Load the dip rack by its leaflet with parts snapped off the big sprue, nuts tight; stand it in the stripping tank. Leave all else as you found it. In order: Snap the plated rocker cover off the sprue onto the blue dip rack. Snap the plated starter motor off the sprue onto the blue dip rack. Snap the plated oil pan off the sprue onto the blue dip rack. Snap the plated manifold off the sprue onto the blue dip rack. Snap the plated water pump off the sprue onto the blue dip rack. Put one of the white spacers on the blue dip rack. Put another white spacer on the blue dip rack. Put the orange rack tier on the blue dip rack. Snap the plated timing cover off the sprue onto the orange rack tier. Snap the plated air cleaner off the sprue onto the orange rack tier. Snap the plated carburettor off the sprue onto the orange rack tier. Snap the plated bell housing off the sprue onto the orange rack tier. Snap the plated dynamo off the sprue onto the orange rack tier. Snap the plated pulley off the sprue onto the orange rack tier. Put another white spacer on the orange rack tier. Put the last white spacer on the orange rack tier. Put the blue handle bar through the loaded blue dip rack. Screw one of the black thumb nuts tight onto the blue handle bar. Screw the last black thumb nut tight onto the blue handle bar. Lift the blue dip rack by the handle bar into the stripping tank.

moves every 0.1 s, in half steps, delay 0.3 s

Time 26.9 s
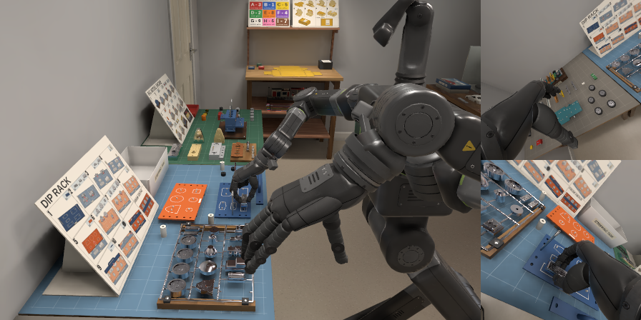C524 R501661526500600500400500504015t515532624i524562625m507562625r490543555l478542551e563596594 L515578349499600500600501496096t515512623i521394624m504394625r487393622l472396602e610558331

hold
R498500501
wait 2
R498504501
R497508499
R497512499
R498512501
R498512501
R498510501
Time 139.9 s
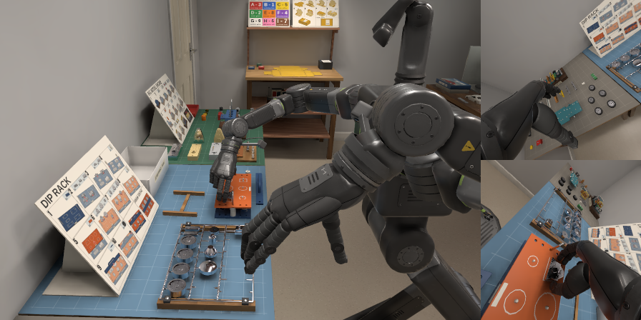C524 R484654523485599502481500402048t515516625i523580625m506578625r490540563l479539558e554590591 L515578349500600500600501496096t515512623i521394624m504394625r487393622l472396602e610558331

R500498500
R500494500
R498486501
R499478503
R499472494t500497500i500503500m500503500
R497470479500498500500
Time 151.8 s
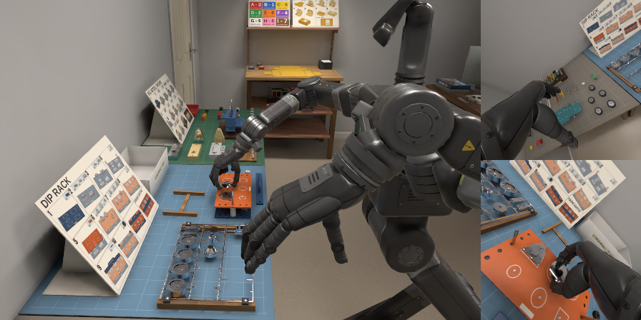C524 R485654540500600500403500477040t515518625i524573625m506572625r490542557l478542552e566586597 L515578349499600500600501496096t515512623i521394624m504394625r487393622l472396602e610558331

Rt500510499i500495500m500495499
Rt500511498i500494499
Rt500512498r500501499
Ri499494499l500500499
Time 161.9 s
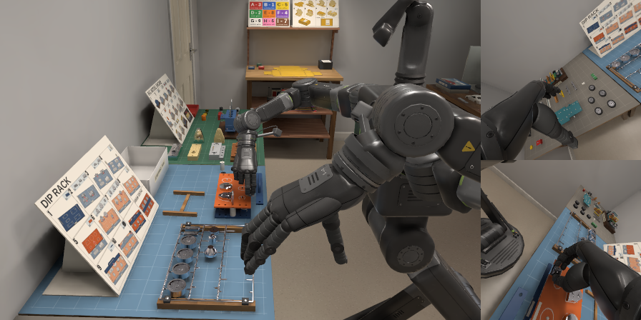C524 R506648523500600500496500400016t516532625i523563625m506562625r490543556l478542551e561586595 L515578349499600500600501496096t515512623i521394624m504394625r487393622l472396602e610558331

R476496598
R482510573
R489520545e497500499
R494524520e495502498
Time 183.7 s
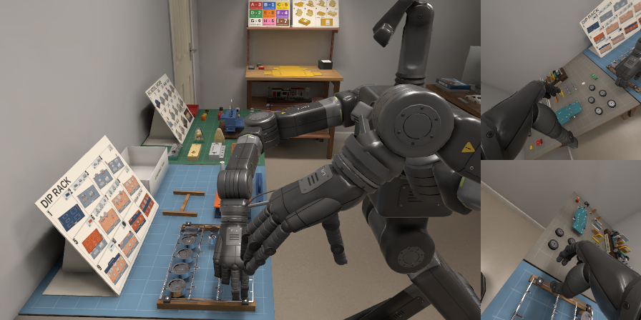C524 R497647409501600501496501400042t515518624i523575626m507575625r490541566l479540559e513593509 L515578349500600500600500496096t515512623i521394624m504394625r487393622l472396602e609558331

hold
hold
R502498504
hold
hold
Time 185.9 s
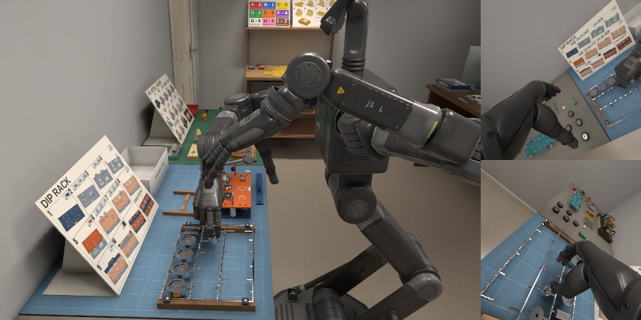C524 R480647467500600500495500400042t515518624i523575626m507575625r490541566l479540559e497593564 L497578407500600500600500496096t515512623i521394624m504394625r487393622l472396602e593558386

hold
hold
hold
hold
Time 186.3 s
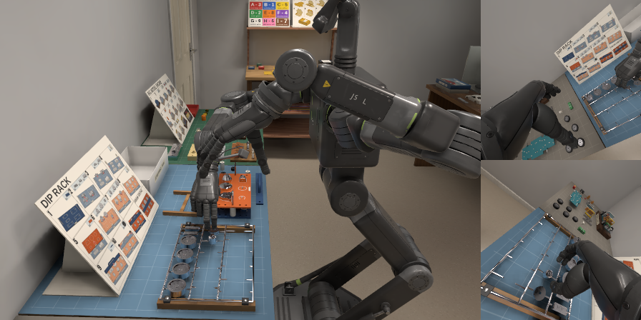C524 R478647474500600500495500400042t515518624i523575626m507575625r490541566l479540559e494593573 L495578414500600500600500496096t515512623i521394624m504394625r487393622l472396602e590558395

hold
hold
hold
hold
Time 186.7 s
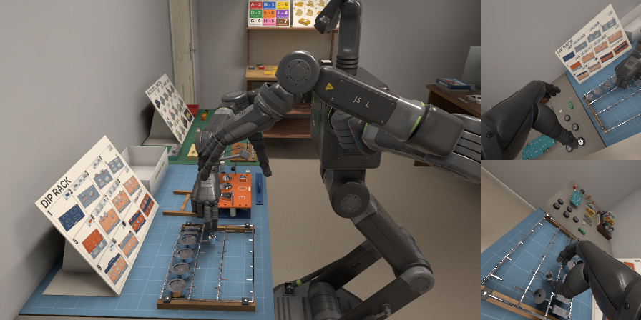C524 R478647473500600500495500400042t515518624i523575626m507575625r490541566l479540559e494593573 L495578413499600500600501496096t515512623i521394624m504394625r487393622l472396602e590558395

hold
hold
R499500503i500498500m500499500
R499508503t500505500i500494500m500495500
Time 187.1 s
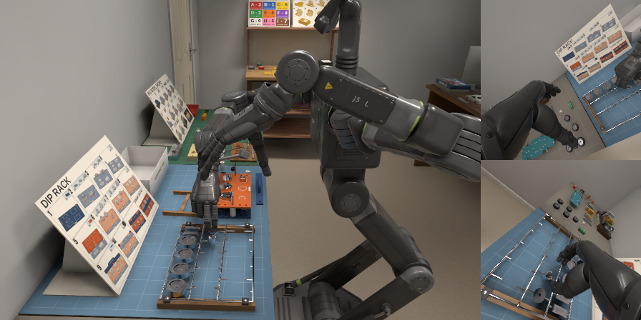C524 R478647473500600500495500400042t515518624i523575626m507575625r490541566l479540559e494593573 L495578413500600500600500496096t515512623i521394624m504394625r487393622l472396602e590558395

R498520501
R498532501t500505500m500495500
R498536501i500497499m500498499
R498532501t501509498i500495498m499495498r500500498l500500498
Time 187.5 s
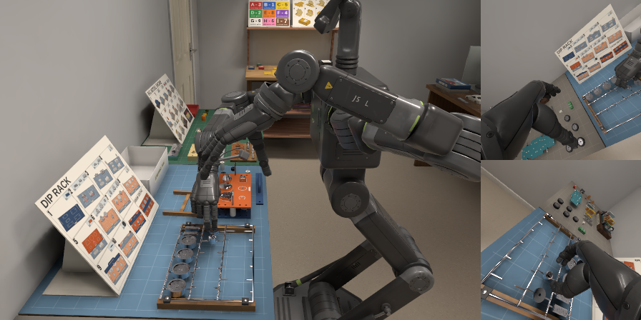C524 R478648473500600500495500400037t515520624i523572626m507573625r490541566l479540559e494593573 L495578413500600500600500496096t515512623i521394624m504394625r487393622l472396602e590558395

R499528503t500501500i500499500m500499500r500500501l500499500
R501528502i500502500m500501501
R501532502i500503501l500500501
R500528500
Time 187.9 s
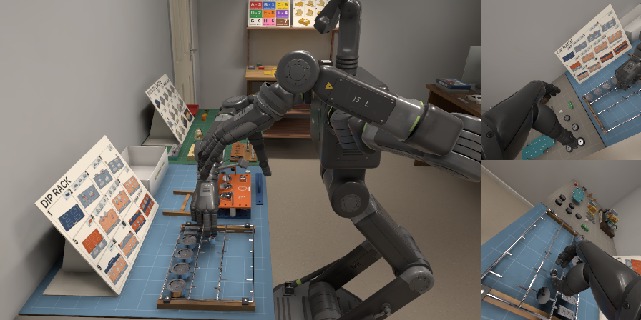C524 R477655473500600500495500400025t515527624i523566624m506568624r490541565l479540559e495597572 L495578413500600500600500496096t515512623i521394624m504394625r487393622l472396602e590558395

R499520503
R501510502
hold
hold
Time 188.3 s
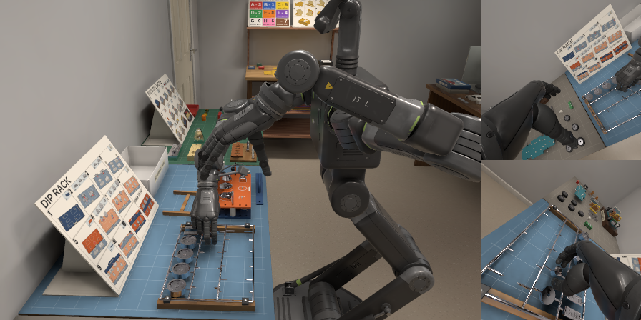C524 R477661473500600500495500400030t515525624i523569625m506569625r490541566l479539559e496600571 L495578413500600500600500496096t515512623i521394624m504394625r487393622l472396602e590558395

Rt500503500i500497500m500497500
Rt500505500i500495500m500495500
Rt500505500i500495500m500495500
Rt500505500i500495500m500495500
Rt500504500i500495500m500495500
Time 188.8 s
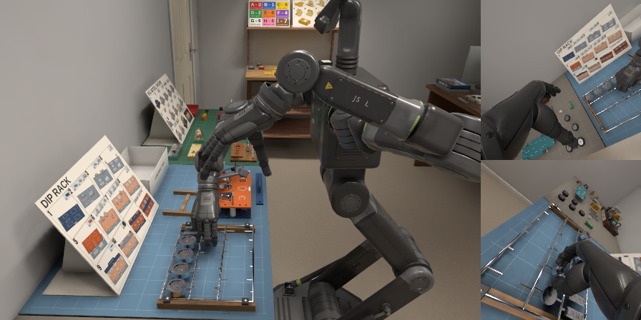C524 R477662473500600500495500400027t515526624i523568625m506568625r490541566l479539559e497601571 L495578413500600500600500496096t515512623i521394624m504394625r487393622l472396602e590558395

Rt500501500i500495500m500495500
Rt500499500i500499500m500497500
Rt501513496i499494498m500494497r500500498l500500499
Rt503527490i498488495m499489494r500500497l500500497
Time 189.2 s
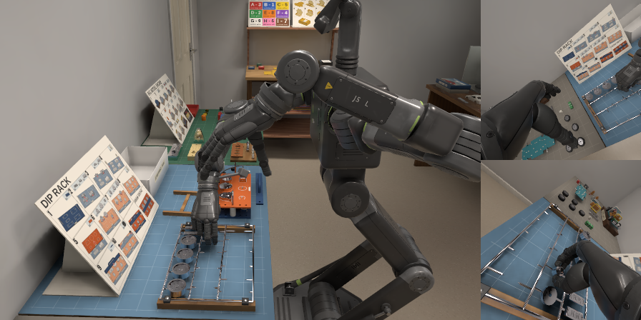C524 R477662473500600500495500400017t515530625i524562626m506562626r490541566l479539559e497601571 L495578413500600500600500496096t515512623i521394624m504394625r487393622l472396602e590558395

Rt504536484i497483493m499485492l501500497
Rr500500497
Rm499484492r500500497l501501498
Ri498483493l500500498
Rr500500497l500500498
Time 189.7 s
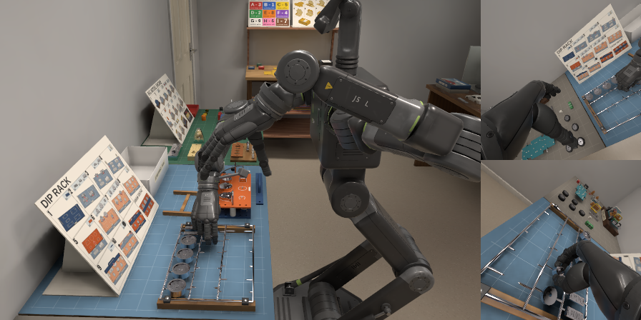C524 R477662473500600500495500400013t516532624i523560625m506561625r490541564l479539557e497601571 L495578413500600500600500496096t515512623i521394624m504394625r487393622l472396602e590558395

Rt502526489i498487495m500488494r500500497l500500498
Rt502523491i497489496m500489495l500501498
Rr500501497l500501498
Ri498488496l500501498
R498492501
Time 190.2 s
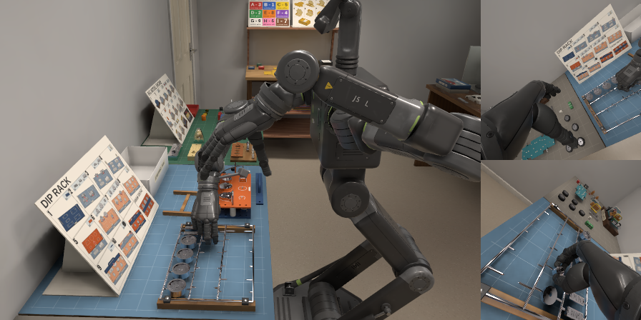C524 R477662473500600500495500400013t516533624i524560625m506561625r490540560l479540554e497601571 L495578413500600500600500496096t515512623i521394624m504394625r487393622l472396602e590558395

R498484501r499501499l500501499
R500476500t502525490i498487495r499501499
R500468500t502528488i497485494m499486493
R502478504500498500500t503531486i497484493m499485492r500501499
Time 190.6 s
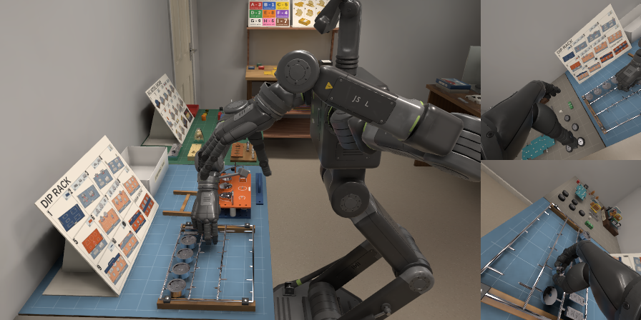C524 R477662473500600500495500400013t516532624i524561625m506561625r491541557l479541552e497601571 L495578413500600500600500496096t515512623i521394624m504394625r487393622l472396602e590558395

R502490504
Ri497484494
hold
hold
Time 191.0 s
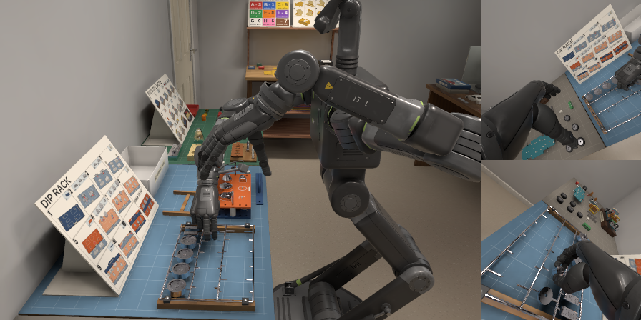C524 R477658473500600500496500400013t515533624i524560625m506561625r490542556l478542551e496599572 L495578413499600500600501496096t515512623i521394624m504394625r487393622l472396602e590558395

R514492515t502525490i497487495m500488495
R531484532t501520493i498489496m500490496
R549472554t501517495i498491497m500492497
R560464569t501515495i499492497m500492497
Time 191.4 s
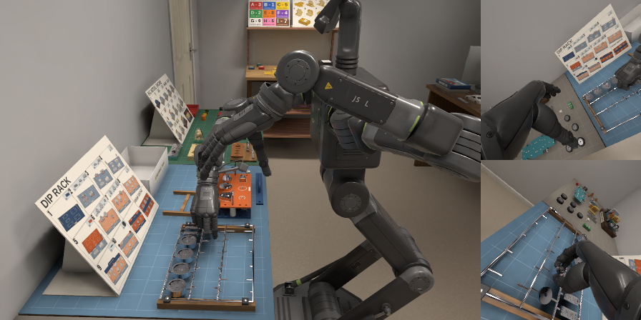C524 R477657473500600500496500400013t515533624i524560625m506561625r490543556l478542551e496599572 L495578413500600500600500496096t515512623i521394624m504394625r487393622l472396602e590558395

R566460581t501514496i498493498m500493497
R563458589t501513496i499494498m500494497
R554456598t501512496
R544456603t501511497i499494498m499494498
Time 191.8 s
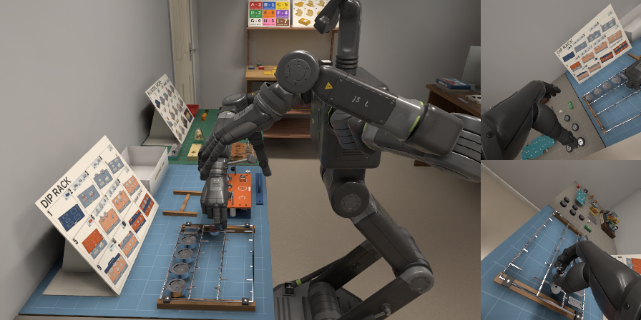C524 R485653481500600500496500400014t515532624i524560625m506561625r490543556l478542551e494597583 L495578413500600500600500496096t515512623i521394624m504394625r487393622l472396602e590558395

R533460609m499495498
R525470610i499495498
R514488602t501510497e535482594
R505508589
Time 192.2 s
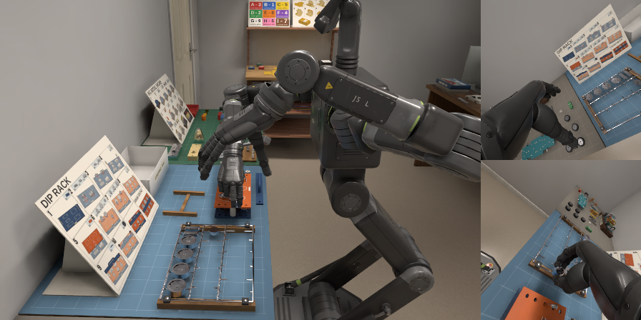C524 R496645499499600500496499400014t515531624i524560625m507561625r490543556l478542551e496593602 L495578413500600500600500496096t515512623i521394624m504394625r487393622l472396602e590558395

R500536560
R499556534
R498550514
R498532505
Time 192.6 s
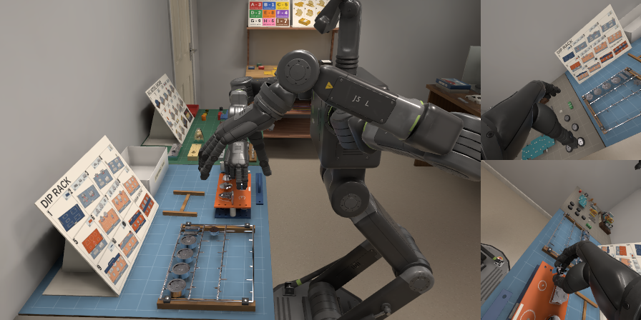C524 R499642519500600500496499400015t515531624i524560625m506561625r490543556l478542551e502590621 L495578413499600500600501496096t515512623i521394624m504394625r487393622l472396602e590558395

R501514502
R501506502
hold
hold
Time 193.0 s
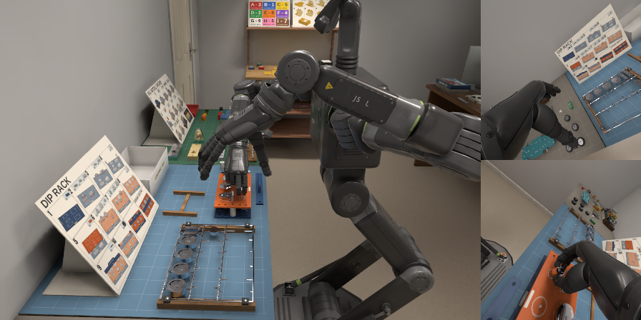C524 R499651523500600500496500400015t515531624i524560625m506561625r490543556l478542551e505594624 L495578413500600500600500496096t515512623i521394624m504394625r487393622l472396602e590558395

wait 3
R499500503
R497502504
R497504504
R496504502
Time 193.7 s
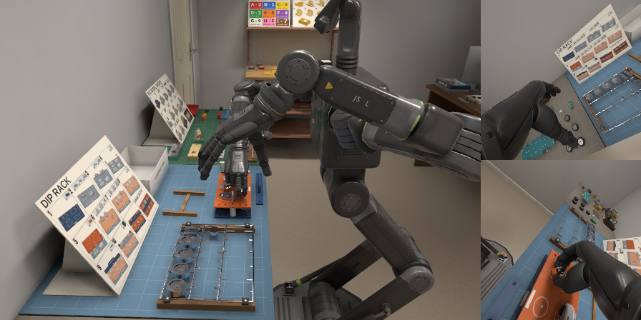C524 R499652523500600500496500400015t515531624i524560625m506561625r490543556l478542551e505595624 L495578413500600500600500496096t515512623i521394624m504394625r487393622l472396602e590558395

hold
R500502500
hold
R503502501
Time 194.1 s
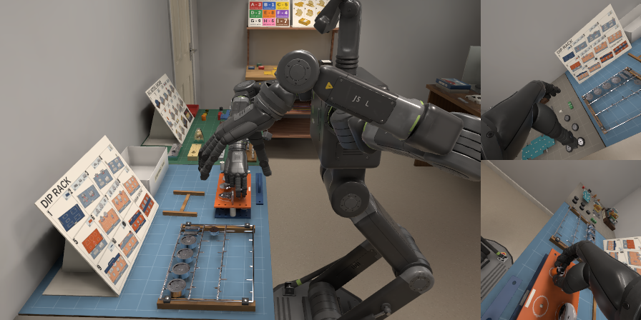C524 R498652523500600500496500400015t515531624i524560625m506561625r490543556l478542551e505595624 L495578413500600500600500496096t515512623i521394624m504394625r487393622l472396602e590558395

hold
R502502504
R500502504
R498504505
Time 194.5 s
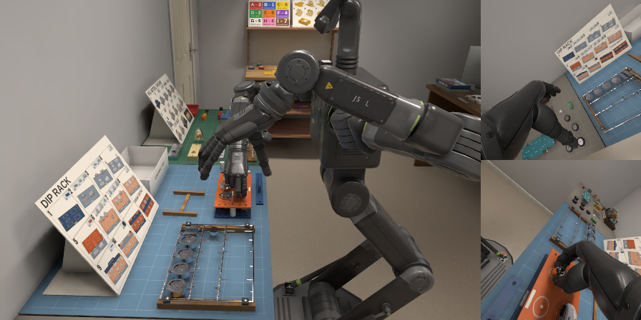C524 R499653523500600500496500400015t515531624i524560625m506561625r490543556l478542551e505596624 L495578413500600500600500496096t515512623i521394624m504394625r487393622l472396602e590558395

R497504504
R498504501t502510498i498495499
hold
Rt502508498m500496499
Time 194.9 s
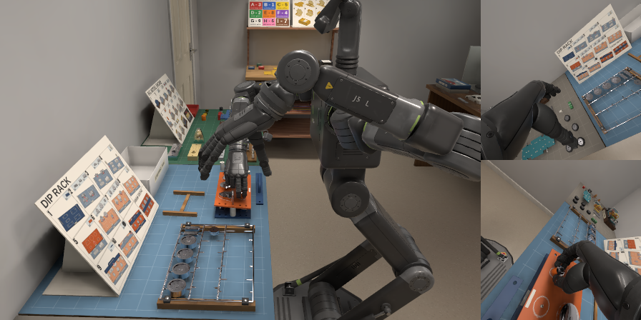C524 R499653523500600500496500400015t515531624i524560625m506561625r490543556l478542551e505596624 L495578413500600500600501496096t515512623i521394624m504394625r487393622l472396602e590558395

Rt501507498i499496499m500497499
Rr500500501
Rt500507498l500500501
hold
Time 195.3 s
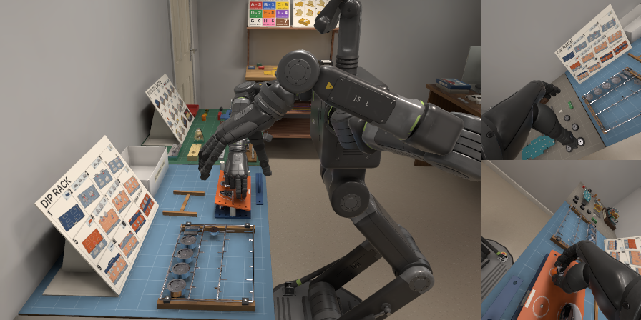C524 R499654523500600500496500400015t516531624i523561626m506561625r490543556l478542551e505596624 L495578413499600500600501496096t515512623i521394624m504394625r487393622l472396602e590558395

hold
R497496504
R495492503
hold
R499498498
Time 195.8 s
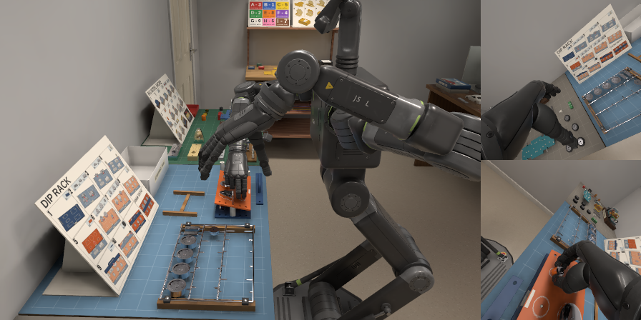C524 R499654523500600500496500400015t516531624i523561626m506561625r490543557l478542552e505596624 L495578413499600500600501496096t515512623i521394624m504394625r487393622l472396602e590558395

R504500498
R506502499
R504500505t499507499
R503500507
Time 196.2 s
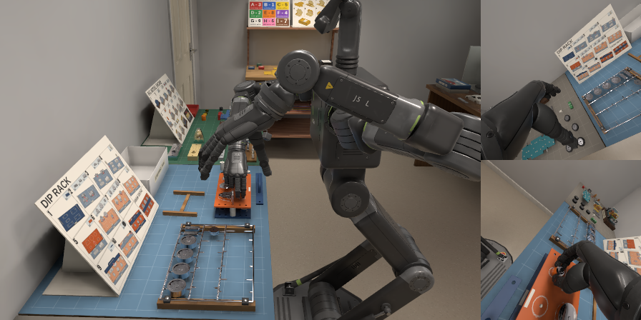C524 R498653523500600500496500400015t516531624i523561626m506561625r490543557l478542552e505596624 L495578413499600500600501496096t515512623i521394624m504394625r487393622l472396602e590558395

R499500507
R496502506
R493502503
R494500501
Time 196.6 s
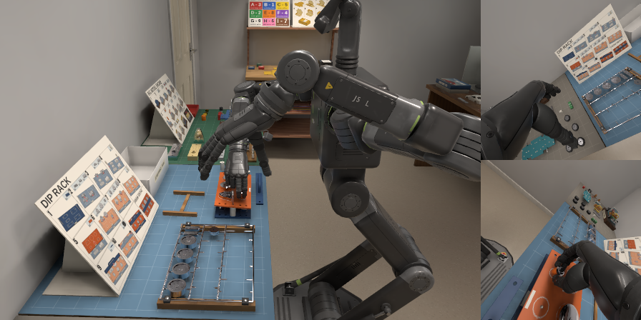C524 R499653523500600500496500400015t515531625i523561626m506561625r490543557l478542552e505596624 L495578413500600500600500496096t515512623i521394624m504394625r487393622l472396602e590558395

R496500497
R498500496
R502502499
R504504503
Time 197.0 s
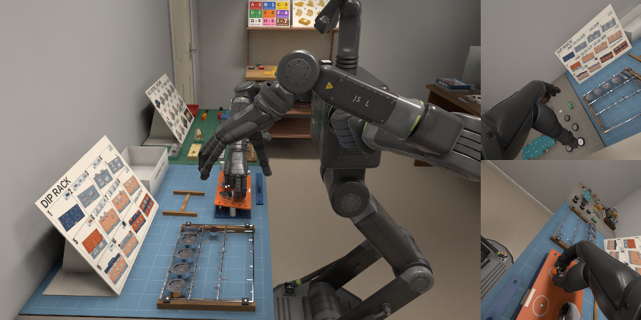C524 R498653523500600500496500400015t515531625i523561626m506561625r490543557l478542552e506596625 L495578413499600500600501496096t515512623i521394624m504394625r487393622l472396602e590558395

hold
hold
hold
R499494503t501508498
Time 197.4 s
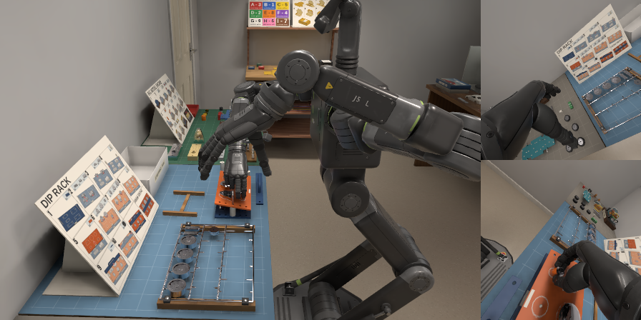C524 R498654523500600500496500400015t514531625i523561625m506561625r490543557l478542552e505596624 L495578413500600500600500496096t515512623i521394624m504394625r487393622l472396602e590558395

R499490503
R499486503
R499488503t501509497
R498490501r500500499
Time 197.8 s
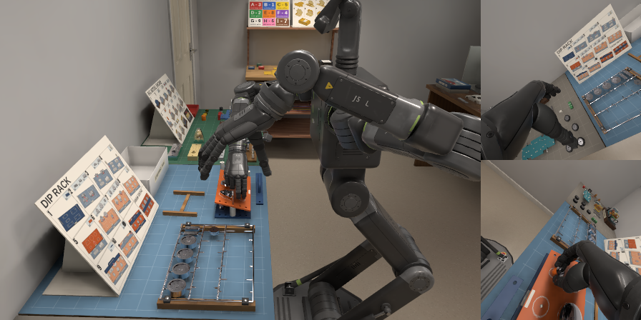C524 R499654523500600500496500400015t514531625i523561625m506561625r490543557l478542552e505596624 L495578413500600500600500496096t515512623i521394624m504394625r487393622l472396602e590558395

Rl501500499
R500496500
hold
hold
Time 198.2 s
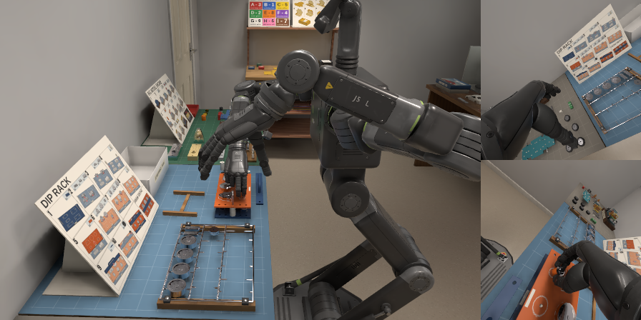C524 R498652523500600500496500400015t514531624i523561626m506562625r490543557l478542552e505595625 L495578413500600500600501496096t515512623i521394624m504394625r487393622l472396602e590558395

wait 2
R502502504
R504504505
R504506505
R501506502
hold
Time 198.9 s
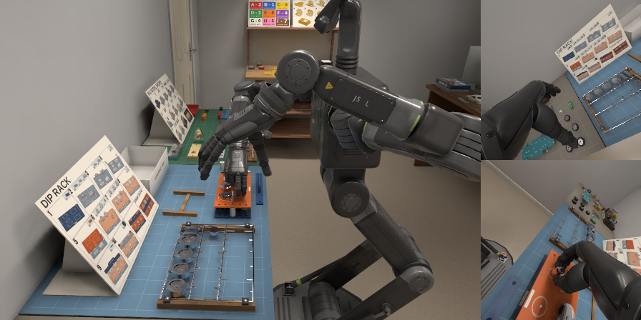C524 R499651523500600500496500400015t514531624i523561626m506562625r490543556l479542551e505595624 L495578413500600500600500496096t515512623i521394624m504394625r487393622l472396602e590558395

R500502500
R500502500t502508498m500496498
R503502501
R502502504
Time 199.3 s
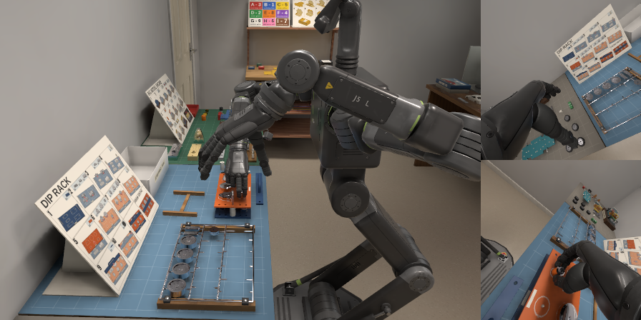C524 R499652523500600500496500400015t514531624i523561626m506562625r490543556l479542551e506596625 L495578413500600500600500496096t515512623i521394624m504394625r487393622l472396602e590558395

hold
R500502504
R497502504t500507498
R497502504r500500501l500500501
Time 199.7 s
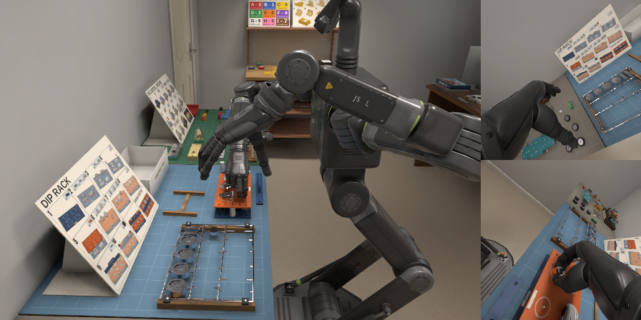C524 R499653523500600500496500400015t515531624i523561626m506561625r490543556l479542551e506596625 L495578413500600500600500496096t515512623i521394624m504394625r487393622l472396602e590558395

R498502501
R500502500
hold
hold
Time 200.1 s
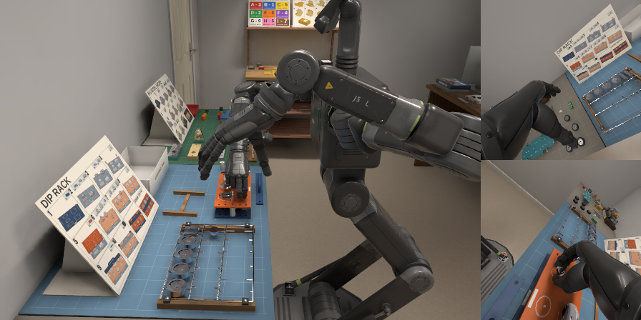C524 R499653523500600500496500400015t515531624i523561626m506561625r490543556l479542551e506596625 L495578413500600500600501496096t515512623i521394624m504394625r487393622l472396602e590558395

hold
Rt500504499i500498499m500498499
Rt501500500i500499500m500499500
Rt500499500i500501500m500501500
Rt500498500i500502500m500502500
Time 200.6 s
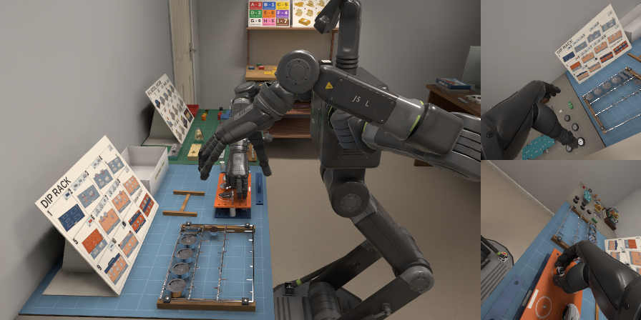C524 R499654523500600500496500400015t515531624i523561626m506561625r490542557l478542552e506597625 L495578413500600500600500496096t515512623i521394624m504394625r487393622l472396602e590558395

Rt500498500i500503500m500503500
Rt500497500i500503500m500503500
Rt500497500i500506500m500504500r500498503l500499501
Ri500504500m500504500r500499504l501497503
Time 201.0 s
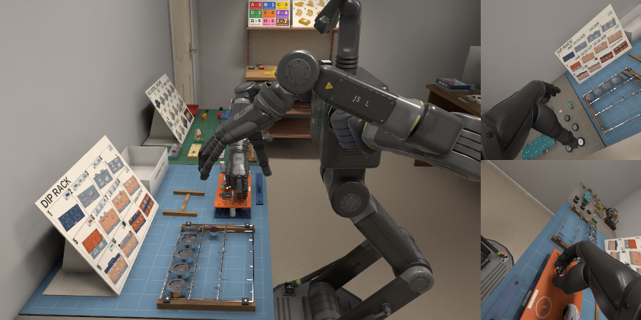C524 R499654523500600500496500400019t515529624i523562626m506563625r490542557l478542552e506597625 L495578413500600500600500496096t515512623i521394624m504394625r487393622l472396602e590558395

Rl501498504
Rr500500502l500499502
Rr500500502l500500502
Rl500500502
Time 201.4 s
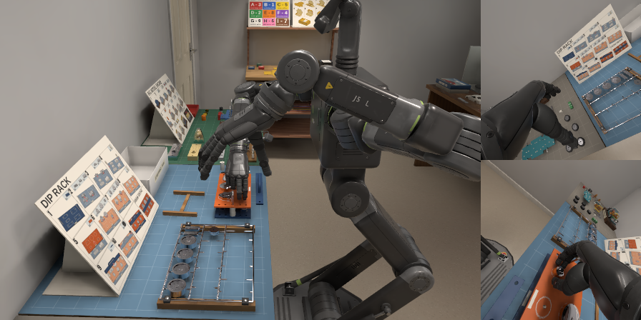C524 R499654523500600500496500400027t515526624i523568626m506568625r490541560l479540554e506597625 L495578413500600500600500496096t515512623i521394624m504394625r487393622l472396602e590558395

Rr500500502
Rr500500502l500500502
hold
R499498503r500500502l500500502
R499492503
R499484503r500499501
R499474503r500499501e494480501
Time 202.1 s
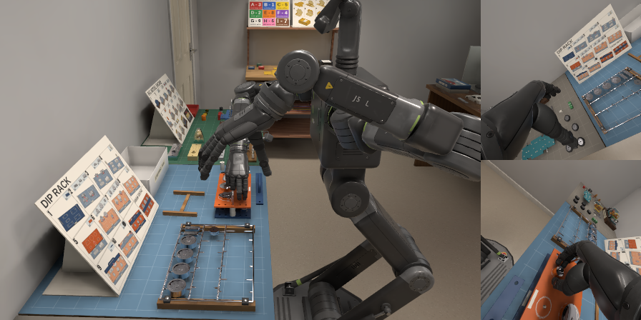C524 R499654523500600500496500400028t515526624i523568626m506568625r490541564l478539558e506597625 L495578413500600500600500496096t515512623i521394624m504394625r487393622l472396602e590558395

R500466500t500497500i500503500m500502500
R503462488500504500500t500496500i500504500m500504500
R507466470500510500500
R514482442500520500500
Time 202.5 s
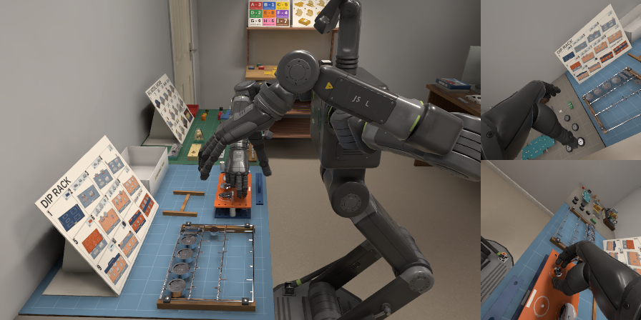C524 R499651523500600500496500400028t515526624i523568626m506568625r490540566l478539559e505595625 L495578413500600500600501496096t515512623i521394624m504394625r487393622l472396602e590558395

R519500420500528500500
R512512405500534500500
R498514405498538501500
R480514412498540501500
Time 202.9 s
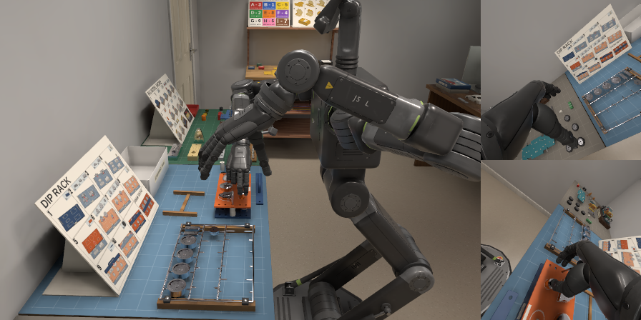C524 R500646518500600500490500401035t515522624i523572626m506572625r490540566l478539559e502593620 L495578413499600500600501496096t515512623i521394624m504394625r487393622l472396602e590558395

R462514423498542501500
R439516434500542500500
R423516446500540500500e495510431
R409516460499538503500
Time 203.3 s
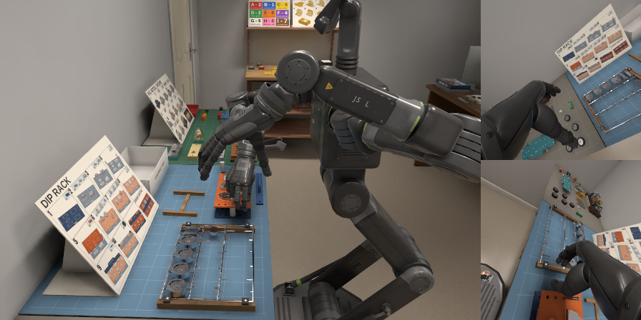C524 R500649497500600500463500407035t515522624i523572626m506572625r490540566l478539559e497600601 L495578413500600500600500496096t515512623i521394624m504394625r487393622l472396602e590558395

R408516471499534503500
R430524483498524501500
R456532492500514500500
R479538499
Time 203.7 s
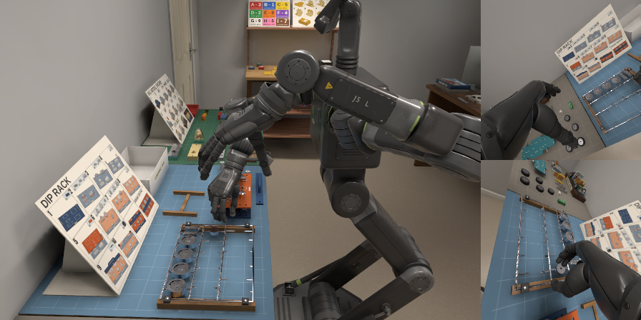C524 R488651488500600500442500418036t515522624i523572626m506572625r490540566l478539559e497603587 L495578413500600500600500496096t515512623i521394624m504394625r487393622l472396602e590558395

R492538502
R499530503
R501520502
R499510503
